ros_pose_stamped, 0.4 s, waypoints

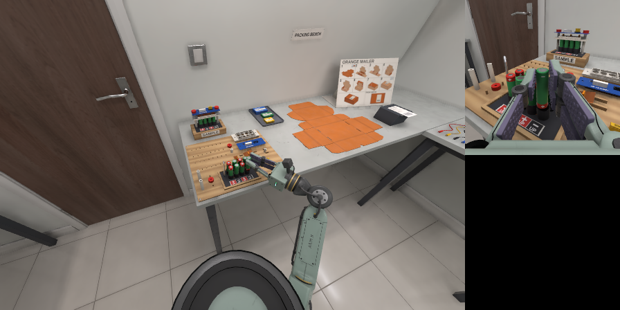R 651 -38 89, 56 83 -1, 83 -56 1, 17. Base. Head 4 44. Camera 238 6 518, 72 5 -70, 7 -100 0
pose: {position: {x: 0.6508, y: -0.0383, z: 0.0895}, orientation: {x: -0.625, y: -0.336, z: -0.623, w: 0.330}}
gripper: {position: 0.0173}
base: {forward: 0.0000, left: 0.0000, turn_left: 0.000}
head: {pan: 0.075, tilt: 0.770}

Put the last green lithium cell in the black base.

pose: {position: {x: 0.6535, y: -0.0368, z: 0.0871}, orientation: {x: -0.625, y: -0.335, z: -0.623, w: 0.331}}
gripper: {position: 0.0094}
head: {pan: 0.072, tilt: 0.770}
